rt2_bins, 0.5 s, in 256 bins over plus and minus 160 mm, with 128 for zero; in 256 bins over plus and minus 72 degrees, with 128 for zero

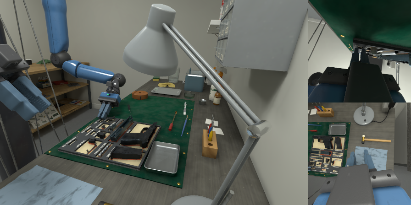R 468 -306 241, 62 15 -77, 24 -97 0, 27. L 354 96 30, -1 -78 -62, 100 -1 0, 9. Base. Camera 765 -539 374, -23 91 -34, 96 26 5

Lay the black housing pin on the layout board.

0 128 128 128 128 128 128 180 132 149 147 144 131 131 219 128 128 128
